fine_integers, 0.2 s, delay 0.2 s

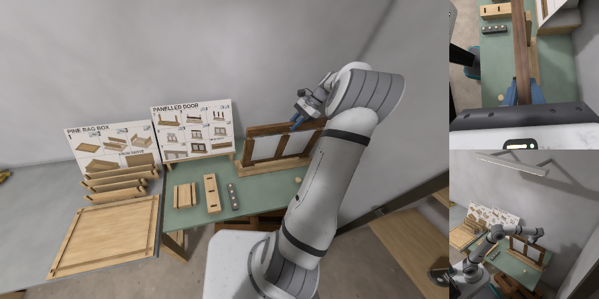R 599 -137 309, -11 44 -89, 97 25 0, 22. Base. Camera 3 154 766, 68 4 -73, 6 -100 0
59873,-13650,30940,-16772,-21702,-4010,2191,0,0,0

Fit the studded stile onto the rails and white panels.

59918,-13690,30567,-16771,-21705,-4006,25,-5,2,0
